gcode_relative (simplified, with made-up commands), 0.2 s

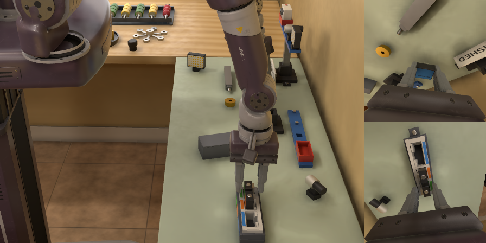R 446 -270 58, -2 -1 -100, -99 10 2, 36. L 562 219 50, 18 -22 -96, 83 55 3, 43. Base. Camera 252 -1147 772, 5 85 -53, 100 -6 -1

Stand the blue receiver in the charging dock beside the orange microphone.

T1 G91 G1 X-0.1 Y-0.6 Z21.6 A0.2 B0.0 C0.0 S35.9
T2 G91 G1 X-15.5 Y-19.3 Z29.3 A8.3 B0.0 C-1.3 S33.1
